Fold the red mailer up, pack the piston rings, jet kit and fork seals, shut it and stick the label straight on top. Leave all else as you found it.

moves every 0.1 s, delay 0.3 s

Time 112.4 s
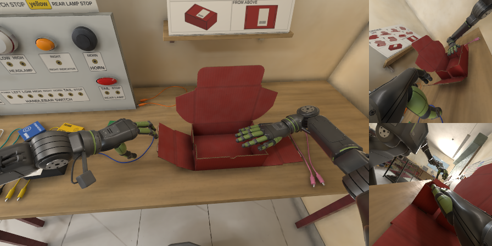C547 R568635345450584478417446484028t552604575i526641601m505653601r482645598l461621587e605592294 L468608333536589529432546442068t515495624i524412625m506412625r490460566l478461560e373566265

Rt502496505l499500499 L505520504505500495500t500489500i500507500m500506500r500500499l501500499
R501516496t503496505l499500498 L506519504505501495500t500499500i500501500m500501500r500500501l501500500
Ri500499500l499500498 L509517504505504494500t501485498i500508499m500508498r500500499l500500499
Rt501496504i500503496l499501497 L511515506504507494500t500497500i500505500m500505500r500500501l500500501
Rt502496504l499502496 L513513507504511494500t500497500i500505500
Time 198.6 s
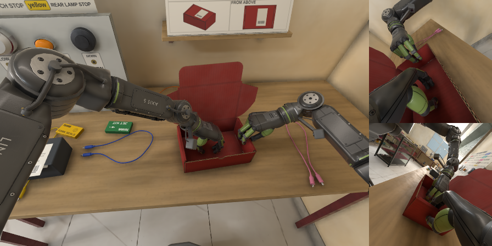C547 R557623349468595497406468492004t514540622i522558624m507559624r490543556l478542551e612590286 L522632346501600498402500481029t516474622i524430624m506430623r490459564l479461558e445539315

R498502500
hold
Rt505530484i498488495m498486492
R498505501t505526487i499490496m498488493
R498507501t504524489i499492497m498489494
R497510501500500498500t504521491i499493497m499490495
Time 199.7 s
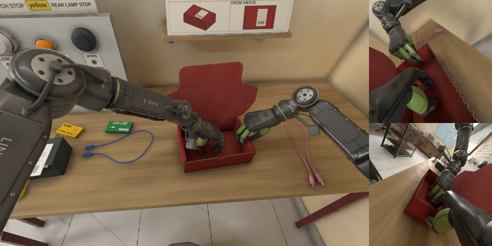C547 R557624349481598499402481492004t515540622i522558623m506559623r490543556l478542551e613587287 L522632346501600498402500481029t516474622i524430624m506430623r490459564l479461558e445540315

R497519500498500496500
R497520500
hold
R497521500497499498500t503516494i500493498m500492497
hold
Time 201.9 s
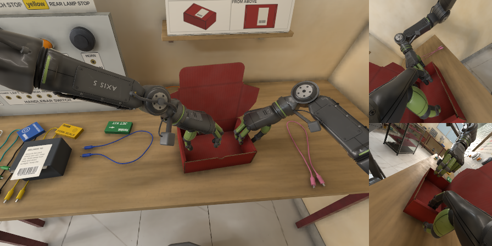C547 R557620348487599498401487492035t515522624i523572626m507572625r490540565l478540556e613585287 L512607331515599501403515483063t514492624i523414625m506414625r490460566l479461560e422522305

R526489505501516506500 L496498493500500498500
R529491506501517507500
R529491506502518507500
R527491505502518506500e516485476
R525492504502518506500
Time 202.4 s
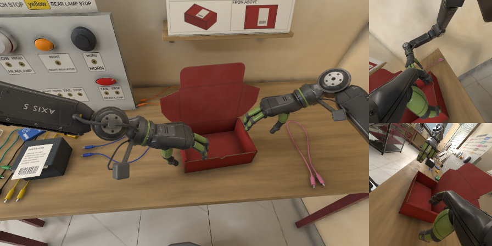C547 R567608351481598500403481511078t515501624i523593626m507593625r490540566l479539559e620580282 L503601318532594505407533485064t515493624i523414625m506414625r490460566l479461560e402525297

R525494504503518506500
R523497504503516505500
R514499502502510502500e505495486
R505499500e499508495
Re495518500
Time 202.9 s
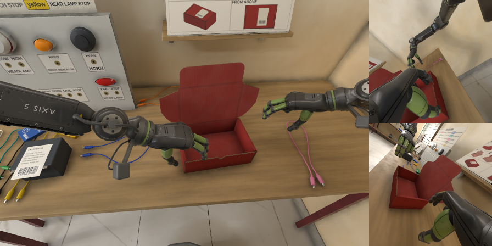C547 R581604355471595513415468542079t515500624i523594626m507594625r490540567l479539559e627572268 L503601318532595504407532485064t515493624i523414625m506414625r490460566l479461560e402526296

R498499499500500500500e493521502
R501500499500502501500t500492500i500508500m500508500e493521499
R511502500502509502500t500488499i500512499m500513500e497515489
R520505501504515503500m500511500e501509479
R522507501505518503500e501509476
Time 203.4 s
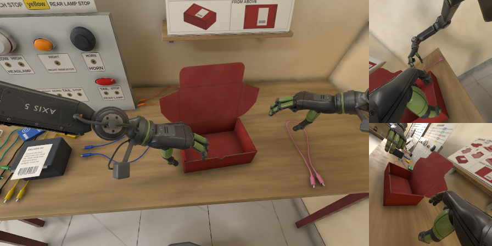C547 R585604356470594517420465548079t515500624i523594626m507594625r490540567l479539559e627576265 L503601318532595504407532485064t515493624i523414625m506414625r490460566l479461560e402526296

R520509502505518503500
R519510502505518502500 L499499499
R520510502505518502500
R520510501505518502500
R519510502505518502500
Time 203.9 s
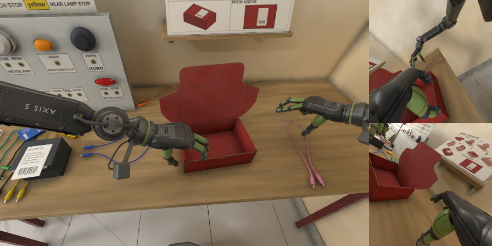C547 R594607358471590531436457564096t515488623i523604625m507606625r490540567l479539559e626583255 L503601318532595504407532485064t515493624i523414625m506414625r490460566l479461560e402526297

R519510502506518502500
R519510502506518502500
R518510502505518502500
R519511503505518502500
R519511503505518502500
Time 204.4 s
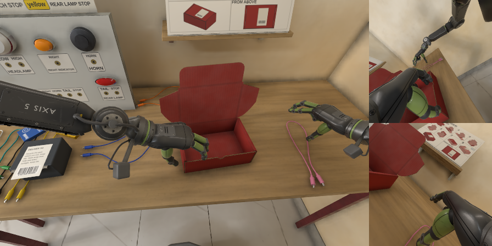C547 R606613360481585549463448577096t515488623i523604625m507606625r490540567l479539559e623591245 L503601318532595504407532485064t515493624i523414625m506414625r490460566l479461560e402526297

R515509502505516502500
R507503501503509501500e493510497
Re498503499
hold
hold
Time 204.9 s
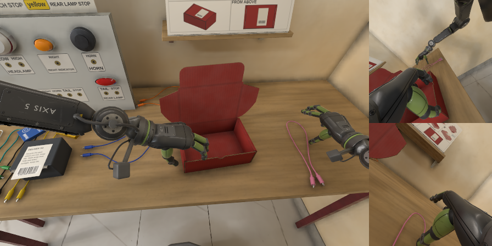C547 R617618362495579561491439579096t515488623i523604625m507606625r490540567l479539559e619596239 L503601318532595504407532485064t515493624i523414625m506414625r490460566l479461560e402526297

hold
hold
R500498498 L498499499
hold
R499498498
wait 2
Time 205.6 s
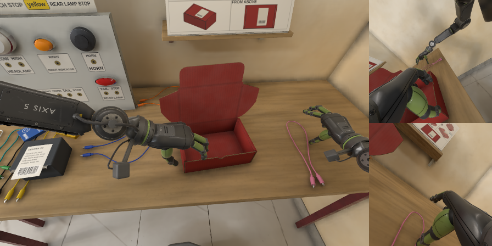C547 R617618362496579561493439579096t515488623i523604625m507606625r490540567l479539559e619597239 L503601318532595504407532485064t515493624i523414625m506414625r490460566l479461560e402526297

hold
Rt510505502i501506498m500501500
Rt540529500i501518492m499510498r500499508l500499503
Rt559560485i502527484m499523495r498513538l499501519
Rt547584465i502529479m498534487r493558552l491529542
Rt505587453i502524479m498534480r493601523l482572531
Rt481560465i502515486m499521484r495586496l483576507
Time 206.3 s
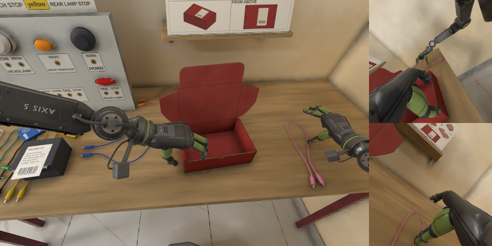C547 R617618362496579561493439579096t529495625i524610623m506609625r490539568l479539560e619596239 L503601318532595504407532485064t515493624i523414625m506414625r490460566l479461560e401526297

Rt483526484i501508491l487550487
Rt490506498i498497502m500500499r500509492l497514492
Rt496492507i492473520m499475516r500487508l499500500
Rt491478512i490441527m499422515r503446517l503477511
Rt482465510i493428517m501400479r506411491l512437503
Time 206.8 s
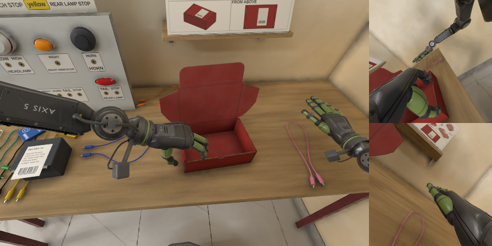C547 R617618362496579561493438579031t562600576i527641600m504651605r483638605l461614593e619596239 L503601318532595504407532485064t515493624i523414625m506414625r490460566l479461560e401526297

Rt471457499i498442504m503427455r506422457l517428472
Rt474465494m502471460r501458452l512451458
Rt483478494i501487497r500490472l507486468
Rt492492497i500497499m500498493r501499490l503499488
R499499499t497497499i500498500r501500494l501500496
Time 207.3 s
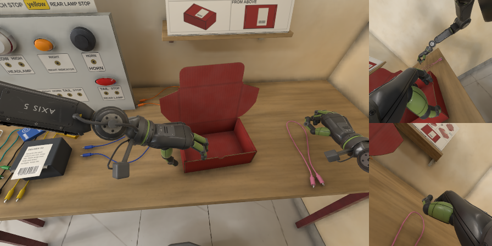C547 R617618362496579561493439579000t541568587i516564628m505549594r489550598l470553594e619596239 L503601318532595504407532485064t515493624i523414625m506414625r490460566l479461560e401526297

R499511500496500500500t497497499i501496499
R499527501490500500500i501495499
R498531502490500500500
R498527501495501500500
R499516499498500500500
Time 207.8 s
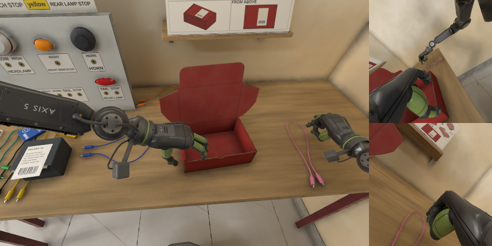C547 R617620362496580560493440580000t523545581i517551626m506543575r490540566l478539560e619597239 L503601318532595504407532485064t515493624i523414625m506414625r490460566l479461560e401526297

R499505498 L499499499
hold
Ri500499500
hold
hold
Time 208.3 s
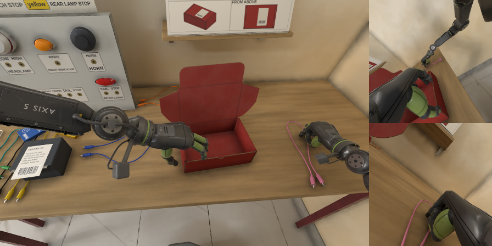C547 R617632363496586552494448585000t521544581i517548625m506543574r490540566l478539560e618597243 L503601318532595504407532485064t515493624i523414625m506414625r490460566l479461560e402526297

R499501499
R498501498
R496501498
R491501497
R486501495
R484500494i500499500
R484501494
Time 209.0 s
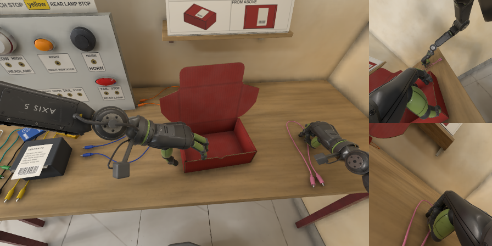C547 R617632363496586552494448585000t521544581i517548625m506543574r490540566l478539560e618598243 L503601318532595504407532485064t515493624i523414625m506414625r490460566l479461560e402526297

R485501494
R485500494
R485500493
R485500492i500497499
R486501491
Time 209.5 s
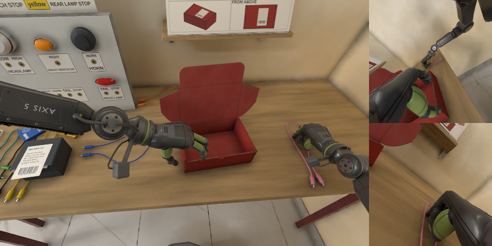C547 R609632360496586552494448585000t521544581i517549625m506543574r490540566l478539560e613604240 L503601318532595504407532485064t515493624i523414625m506414625r490460566l479461560e402526297

R487501491
R487500490i500496499
R487501490
R487501490
R486501490
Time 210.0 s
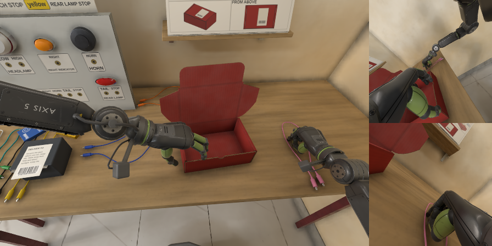C547 R602632356496585552494448585000t521544581i517549625m506543574r490540566l478539560e608609236 L503601318532595504407532485064t515493624i523414625m506414625r490460566l479461560e402526297

R486501489
R487501490
R491501493
R495501496
hold
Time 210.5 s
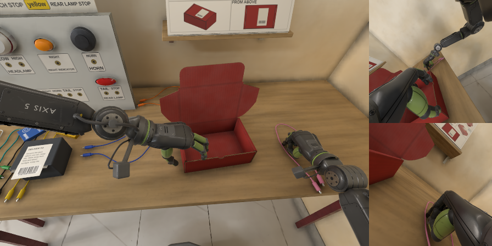C547 R596632352496585552493448585000t521544581i517548624m506543574r490540566l478539560e603612232 L503601318532595504407532485064t515493624i523414625m506414625r490460566l479461560e402526297

R499501498
hold
R498501502i500499500
R496501508
R495501512
R495501514
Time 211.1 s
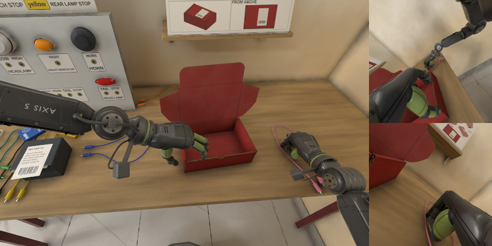C547 R594632351496585552493448585000t521544581i517547624m506543574r490540566l478539560e601613231 L503601318532595504407532485064t515493624i523414625m506414625r490460566l479461560e402526297

R495501514
R496501514i499502501
R497501509
Ri499503501
R499501500i499503501
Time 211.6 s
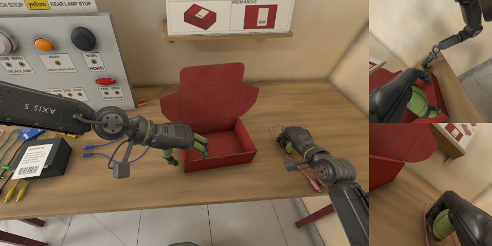C547 R592632357496586552494448585000t521544581i518545624m506543574r490540566l478539560e600615237 L503601318532595504407532485064t515493624i523414625m506414625r490460566l479461560e402526297

Ri499504501
hold
Ri499503501
Ri499504501
L500498500500500499500
Ri499504501 L502496500500500497500
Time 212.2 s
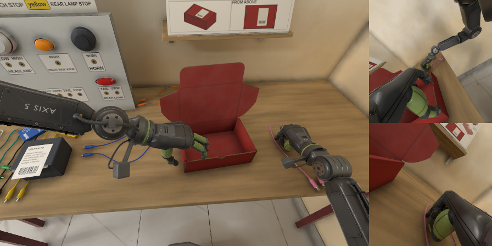C547 R592632359496586552494448585000t521544581i517546624m506543574r490540566l478539560e600616240 L503601318532595504407532485064t515493624i523414625m506414625r490460566l479461560e402526297

L503494501501499496500
Ri499505502 L503493502502499495500
L504491503502498494500
L504489504501497493500
L503487506502496492500
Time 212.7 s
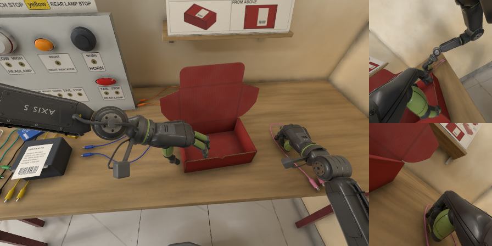C547 R592632359496586552494448585000t521544581i517547624m506543574r490540566l478539560e600616240 L504599319536593506408536484064t515493624i523414625m506414625r490460566l479461560e401528297

L502487508503496491500
L500487510503495492500e488515496
L497488512503493493500e489517495
L495488513504492493500
L491489515504490494500
